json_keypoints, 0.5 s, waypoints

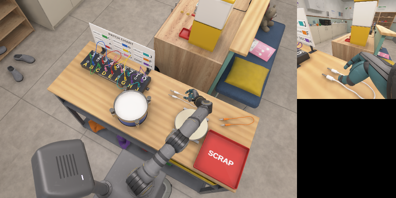R 658 12 108, -7 64 -76, 99 11 -1, 13, tips 12 21 104, 13 57 105, 5 36 62. Base. Camera 10 -78 1259, 39 22 -89, 49 -87 0
{"arm": {"points": [667.0, -65.1, 199.1, 641.8, 10.3, 107.7, 674.7, 13.8, 107.5], "thumb": [12.5, 21.2, 104.0], "index": [12.9, 57.3, 105.1], "middle": [5.3, 36.5, 62.4]}, "base": [0.0, 0.0, 0.000]}

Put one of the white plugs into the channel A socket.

{"arm": {"points": [679.0, -62.0, 131.5, 653.4, 20.9, 46.9, 687.0, 24.4, 46.9], "thumb": [12.5, 21.4, 104.4], "index": [12.7, 57.3, 105.4], "middle": [5.2, 36.7, 61.8]}, "base": [-0.1, -0.1, 0.000]}
